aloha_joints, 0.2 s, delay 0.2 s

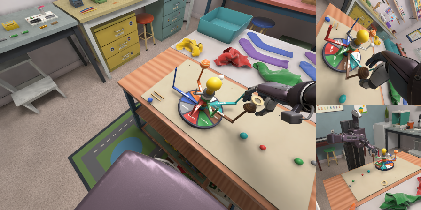R joints 114 52 -107 125 80 -52 29, 449 -86 191, 7 -7 -100, 67 75 0, 42, tips 13 12 104, 20 67 105, 6 67 105, -9 34 54, -18 33 47. Torso joints 564. Base. Camera 106 39 515, 43 32 -85, 59 -80 0
[1.982, 0.908, -1.876, 2.187, 1.400, -0.904, 0.510, 0.53, 0.013, 0.012, 0.104, 0.020, 0.067, 0.105, 0.006, 0.067, 0.105, -0.009, 0.034, 0.054, -0.018, 0.033, 0.047, 0.564, 0.000, 0.000, 0.000]

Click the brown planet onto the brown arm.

[1.985, 0.929, -1.842, 2.133, 1.567, -0.895, 0.412, 0.12, 0.013, 0.029, 0.104, 0.020, 0.049, 0.106, 0.006, 0.052, 0.105, -0.009, 0.033, 0.055, -0.017, 0.033, 0.050, 0.564, 0.000, 0.000, 0.000]
